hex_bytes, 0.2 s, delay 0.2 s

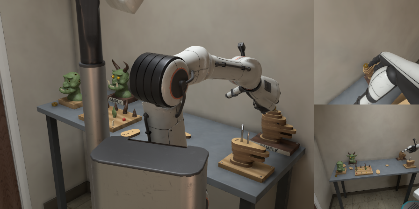R 345 427 1226, -16 60 78, 98 17 7, 99, tips 21 -16 175, 21 148 176, 9 62 105, -14 57 94, -30 55 84. Base. Camera 1513, 0 35 94, 100 1 0

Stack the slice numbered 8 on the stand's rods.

8377EA80776C82D89F467800800800800800800800800800800800800800800800800800800
